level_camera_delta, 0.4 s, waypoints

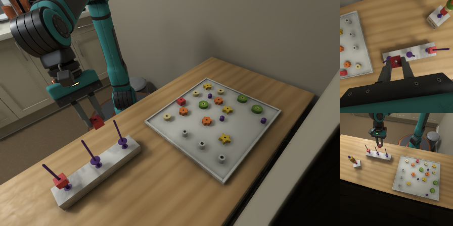R -224 334 333, 24 94 -25, -72 0 -70, 26. Camera 540, -4 70 72, 100 6 0

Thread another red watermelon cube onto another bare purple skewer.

R463506464500500500498
